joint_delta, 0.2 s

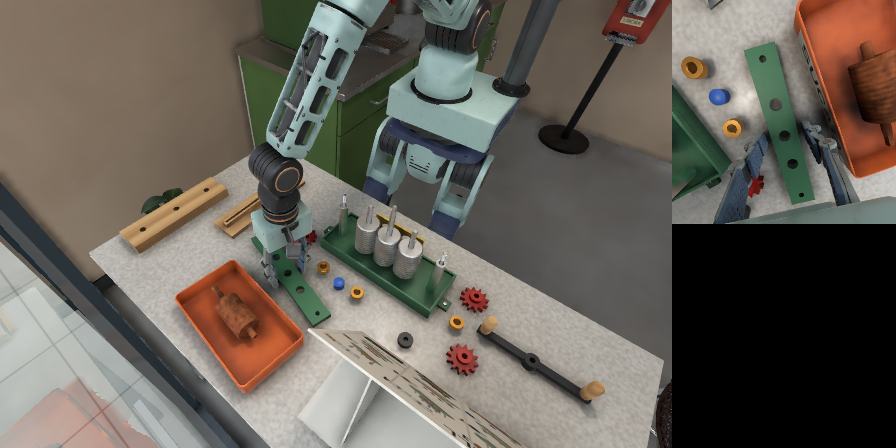R joints 0 53 -8 95 12 33 93, 553 -54 24, 1 0 -100, 95 -31 1, 60. Torso joints 437. Base. Camera 857 280 671, -55 -38 -75, -60 80 2

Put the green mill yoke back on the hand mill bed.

R500500500500500500500460
